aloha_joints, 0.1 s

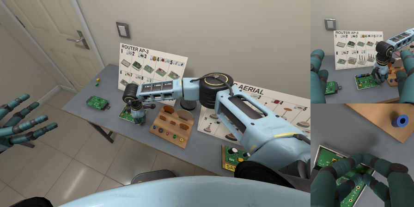R joints 77 5 -102 79 -102 79 79, 433 25 882, 0 -7 -100, -100 5 0, 0, tips 19 -5 131, 19 7 131, -19 7 130, -19 -7 130. L joints -27 16 59 140 -64 77 -134, 337 302 1181, 71 -70 -7, -70 -71 7, 112, tips 19 66 131, 19 -66 131, -19 -66 131, -19 66 131. Torso joints 767. Base. Camera 120 -10 1457, 58 -8 -81, -14 -99 0
[-0.479, 0.278, 1.033, 2.437, -1.118, 1.347, -2.344, 1.00, 0.019, 0.066, 0.131, 0.019, -0.066, 0.131, -0.019, -0.066, 0.131, -0.019, 0.066, 0.131, 1.338, 0.095, -1.776, 1.370, -1.775, 1.380, 1.375, 0.00, 0.019, -0.005, 0.131, 0.019, 0.007, 0.131, -0.019, 0.007, 0.130, -0.019, -0.007, 0.130, 0.767, 0.000, 0.000, 0.000]

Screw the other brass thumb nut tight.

[-0.475, 0.286, 1.030, 2.433, -1.120, 1.344, -2.339, 1.00, 0.019, 0.066, 0.131, 0.019, -0.066, 0.131, -0.019, -0.066, 0.131, -0.019, 0.066, 0.131, 1.290, 0.084, -1.745, 1.335, -1.771, 1.404, 1.875, 0.00, 0.019, -0.002, 0.130, 0.019, 0.003, 0.129, -0.019, 0.002, 0.129, -0.019, -0.002, 0.129, 0.766, 0.000, 0.000, 0.001]
